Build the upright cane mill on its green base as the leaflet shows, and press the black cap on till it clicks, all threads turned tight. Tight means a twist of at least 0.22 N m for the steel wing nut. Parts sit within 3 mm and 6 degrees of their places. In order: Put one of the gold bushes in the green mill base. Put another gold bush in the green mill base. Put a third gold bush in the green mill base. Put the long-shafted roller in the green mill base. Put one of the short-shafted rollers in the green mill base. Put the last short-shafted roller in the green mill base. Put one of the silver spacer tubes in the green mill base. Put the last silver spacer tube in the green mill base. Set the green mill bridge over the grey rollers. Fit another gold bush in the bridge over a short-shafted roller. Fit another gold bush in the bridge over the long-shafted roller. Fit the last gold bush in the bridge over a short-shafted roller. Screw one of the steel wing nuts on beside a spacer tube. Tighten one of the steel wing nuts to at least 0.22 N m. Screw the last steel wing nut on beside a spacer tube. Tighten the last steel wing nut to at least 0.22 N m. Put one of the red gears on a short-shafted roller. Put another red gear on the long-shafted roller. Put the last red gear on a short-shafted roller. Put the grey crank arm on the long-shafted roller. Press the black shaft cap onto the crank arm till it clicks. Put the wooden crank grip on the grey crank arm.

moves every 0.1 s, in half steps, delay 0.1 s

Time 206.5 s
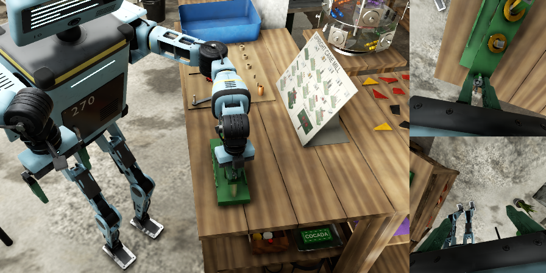C545 R409657374501600500437500422110e332596381 L510720423500600500596500529020e498659499

L500502500500390500500
L500500500500390500500e500492500
L500500500500388500500
L500498500500388500500
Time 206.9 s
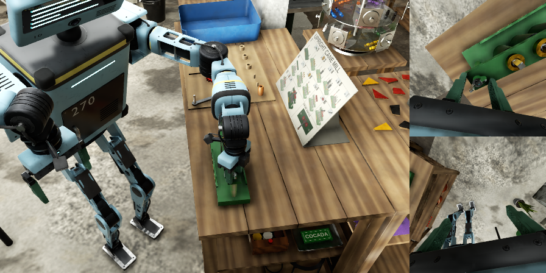C545 R410657374501600500437500422110e332596381 L511721423501600500546500589044e498658499

L500498500500388500500
L500500500500390500500
L500500500498390501500
L500500500498390501500
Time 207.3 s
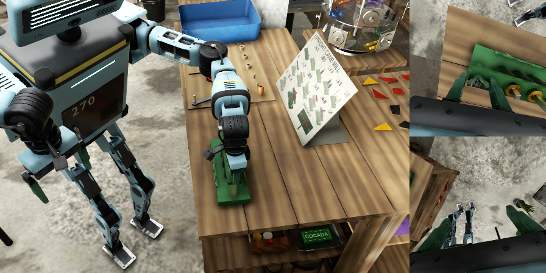C545 R410657374501600500437500422110e332596381 L510721423501600501466499594044e498658499

L500500500500388500500
L500500500500388500500
L499500498500390500500
L500500500500390500500
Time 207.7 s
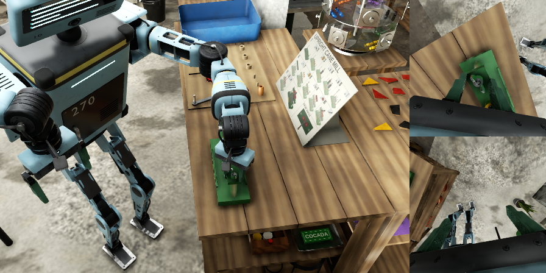C545 R410657374501600500437500422110e332596381 L510720423501600501408500539044e498659498

L500500500500390500500
L500500500500388500500
L500500500500388500500
L500500500500390500500
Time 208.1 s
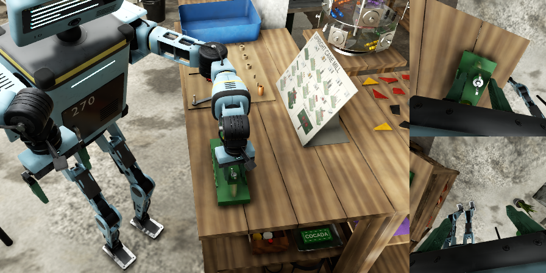C545 R410657374501600500437500422110e332596381 L511720423500600501409501459044e498659498

L500500500500388500500
L500502500500390500500
L498500501500390500500
L500500500500390500500
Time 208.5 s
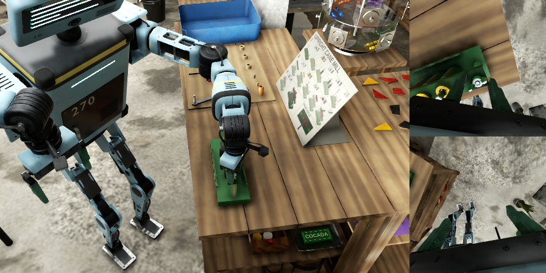C545 R410657374501600500437500422110e332596381 L510721423500600501468501405044e498660498

L500500500500388500500
L500500500500388500500
L500498500500390500500e501494502
L500500500500390500500
